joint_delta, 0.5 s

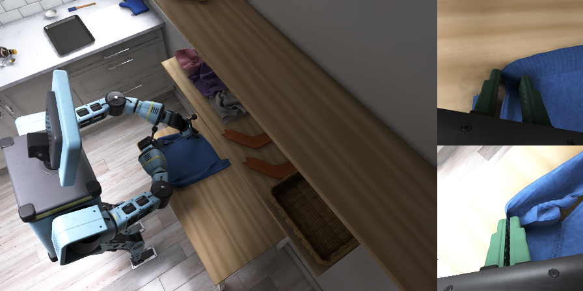R joints 78 -6 -93 75 45 -53 35, 447 205 833, 30 46 -83, 82 -57 -1, 3. L joints 90 20 -102 59 67 -39 33, 674 137 820, 48 -17 -86, -34 -94 -1, 25. Torso joints 478. Base. Camera 322 -699 2236, 26 43 -87, 85 -53 -1

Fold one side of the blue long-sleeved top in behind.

R501500500499502500498498 L495494500491495502501495 B500500500
